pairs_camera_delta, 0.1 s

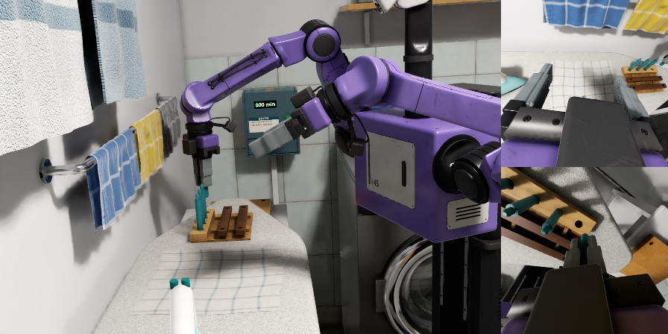R -120 36 1486, 6 97 22, -65 -13 75, 13. L 28 -44 1011, -82 45 35, 26 -24 93, 94. Base. Camera 612, -7 -97 -23

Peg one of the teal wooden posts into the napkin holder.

R: position x=+2 y=-16 z=+52 rotation rx=+0.4 ry=+5.9 rz=+1.4 grip=-13 | L: position x=+0 y=-1 z=+1 rotation rx=+0.0 ry=+0.0 rz=+0.0
